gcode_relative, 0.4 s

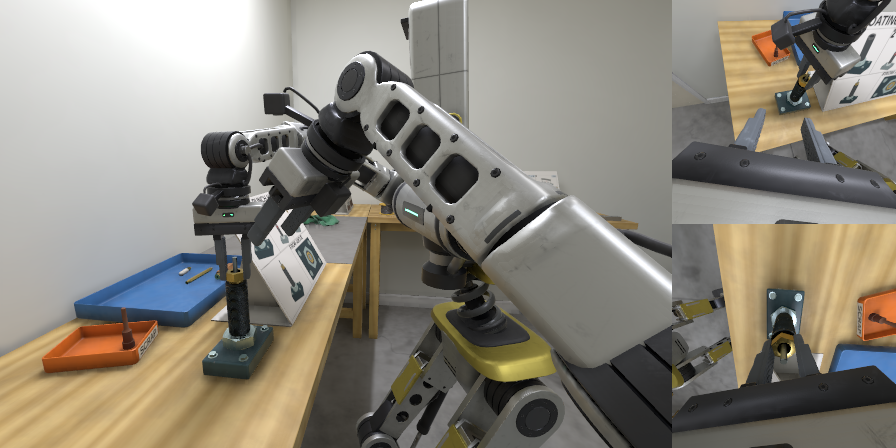R 456 67 167, 0 0 -100, 100 2 0, 28. L 374 201 271, 52 -44 -73, -65 -76 0, 50. Base. Camera 343 614 364, -12 -97 -20, -99 12 0

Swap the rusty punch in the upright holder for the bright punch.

T1 G91 G1 X0.1 Y0.0 Z2.9 A0.0 B0.0 C-1.7 S18.1
